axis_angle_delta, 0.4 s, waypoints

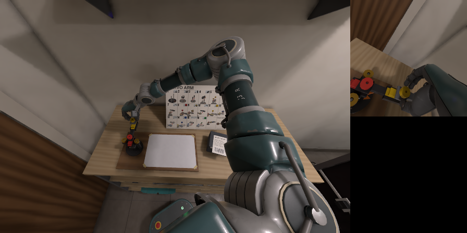R 595 -32 185, 5 5 -100, 67 74 7, 30, tips 15 24 124, 23 69 125, 7 70 126, -10 40 66, -21 39 59. Base. Head -29 50. Camera 122 -40 695, 56 -31 -77, -49 -87 0

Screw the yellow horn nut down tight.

position: 0.2 0.0 -0.1; rotation: 0.00 -0.01 1.00 22.1; thumb: 0.0 0.0 0.0; index: 0.0 0.0 0.0; middle: 0.0 -0.1 0.0; ring: 0.0 0.0 0.0; little: 0.0 0.0 0.0
base: 0.0 0.0 0.0
head: 0.1 0.0
